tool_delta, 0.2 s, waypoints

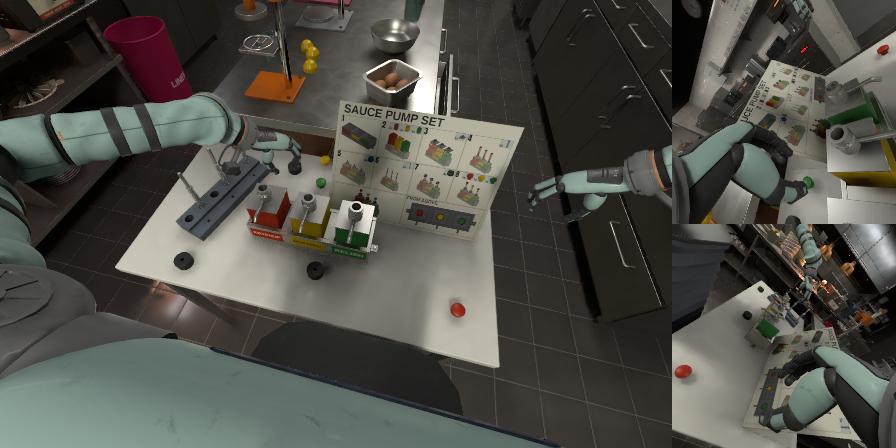R 394 417 287, 0 100 0, -88 0 48, 44, tips 12 11 105, 18 67 106, 3 67 106. L -118 467 452, 9 99 10, -90 12 -42, 34, tips 13 -15 105, 20 -61 106, 5 -62 105. Base. Head 14 57. Camera 704, 0 85 53, 100 0 0

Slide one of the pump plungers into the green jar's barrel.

R500500500500500500501t500500500i500500500m500500500 L459532499504499484496t500497500i500501500m500502500 B500500500 E499500
